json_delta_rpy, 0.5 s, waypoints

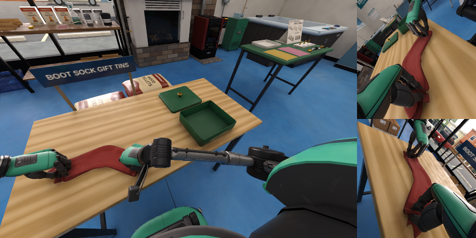R 352 42 17, 6 6 -100, 67 74 9, 1, tips 14 29 124, 20 43 123, 5 46 124, -13 47 122, -28 49 109. L 420 284 17, 3 -7 -100, -24 97 -8, 1, tips 14 -35 125, 21 -51 126, 4 -51 126, -13 -47 122, -27 -49 109. Base. Camera 134 -32 488, 62 -28 -73, -36 -93 5

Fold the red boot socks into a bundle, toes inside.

{"right": {"position": {"x": 38.0, "y": 28.6, "z": 51.7}, "rotation": {"roll": -3.5, "pitch": 3.2, "yaw": 6.5}, "grip": 0.00, "thumb": {"thumb_x": 5.0, "thumb_y": 35.0, "thumb_z": -14.5}, "index": {"index_x": -1.8, "index_y": -14.9, "index_z": -8.5}, "middle": {"middle_x": -0.2, "middle_y": -8.4, "middle_z": -4.4}, "ring": {"ring_x": 0.0, "ring_y": 0.7, "ring_z": 0.0}, "little": {"little_x": 0.0, "little_y": 0.7, "little_z": 0.0}}, "left": {"position": {"x": -0.4, "y": 0.2, "z": -2.1}, "rotation": {"roll": -2.0, "pitch": 0.1, "yaw": 0.0}, "grip": 0.00, "thumb": {"thumb_x": 6.0, "thumb_y": -39.4, "thumb_z": -19.8}, "index": {"index_x": -2.7, "index_y": 20.2, "index_z": -10.0}, "middle": {"middle_x": 0.7, "middle_y": 10.3, "middle_z": -5.4}, "ring": {"ring_x": 0.0, "ring_y": -0.6, "ring_z": -0.2}, "little": {"little_x": 0.1, "little_y": -0.2, "little_z": 0.0}}, "base": {"forward": -0.1, "left": -0.1, "turn_left": 0.0}}
